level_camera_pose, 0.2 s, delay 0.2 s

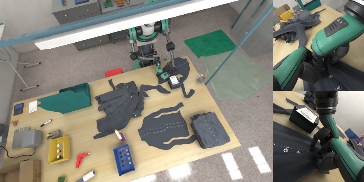R 204 1429 913, 6 97 -23, 20 -24 -95, 0, tips 15 40 123, 16 55 125, 7 45 62, -10 43 56, -22 42 51. L 216 1431 881, -12 97 21, 91 3 41, 16, tips 15 -25 124, 15 -69 125, 6 -43 74, -10 -40 66, -21 -39 59. Base. Camera 1450, -7 90 44, 100 8 0
R551857478506597477520476405000t500500500i500500500m500500500r500500500l500500500 L554858470488597521591503541016t500500500i500500500m500500500r500500500l500500500 B500500500

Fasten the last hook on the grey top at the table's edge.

R551857479509596473518472406000t505534481i508465478l501499501 L554858470488597521591503541011t501492498i501507498m500500499l500500499
